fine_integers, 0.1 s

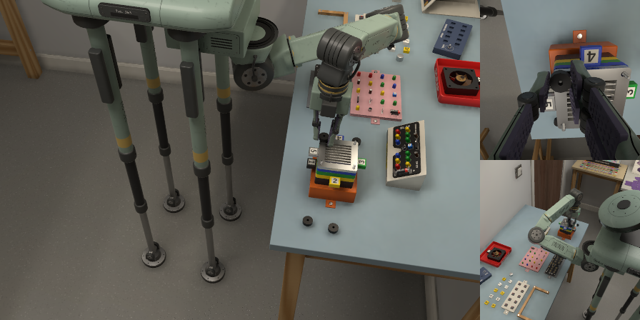R 449 -232 133, 0 0 -100, 100 -1 0, 22. Base. Camera 443 -1081 1025, -15 63 -77, 98 22 0
44872,-23155,13340,22317,22100,3,2201,0,0,0

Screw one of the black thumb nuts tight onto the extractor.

44868,-23178,13345,22356,22042,0,1641,-9,-21,-1
